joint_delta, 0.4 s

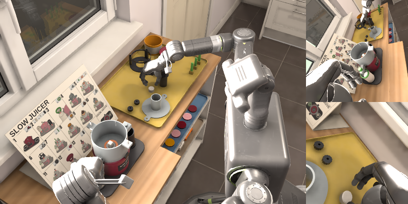R joints 125 99 -123 117 69 -53 25, 412 -453 857, 0 -1 -100, 100 -1 0, 32, tips 15 23 125, 24 70 125, 7 70 125, -10 40 66, -21 39 59. L joints 102 49 -48 81 114 -107 -32, 461 260 1153, 0 0 -100, -20 98 0, 30, tips 15 -25 124, 24 -69 125, 6 -69 125, -10 -40 66, -21 -39 60. Torso joints 220. Base. Camera 261 667 1957, 8 -67 -74, -99 -13 0

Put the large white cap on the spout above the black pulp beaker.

R462490462490450570540512t500494500i499507500m500507500r500500499l500500500 L500500500500500500500501t500500500i500500500m501500500r500500501l500500500 B500500500
